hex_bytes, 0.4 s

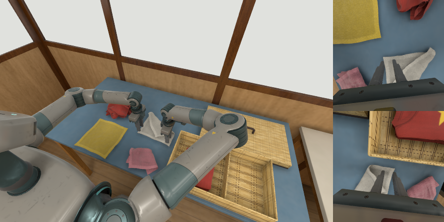R 17 826 541, 0 100 1, -37 1 -93, 29. L -175 826 634, 0 100 0, 38 0 93, 30. Base. Camera 1658, 1 72 69, 100 -1 0

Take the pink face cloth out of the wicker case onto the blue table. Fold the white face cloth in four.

8028008A1800800800C518017F589F800800800C37800800800
